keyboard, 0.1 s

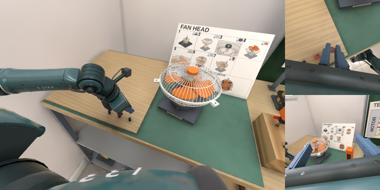R 423 88 73, -12 7 99, 99 -8 13, 110. L -50 397 328, 39 89 24, 52 0 -85, 12. Base. Head 23 45. Camera 1344, 0 70 71, 100 0 0

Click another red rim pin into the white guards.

L> d9 r17 w9 e2 x12
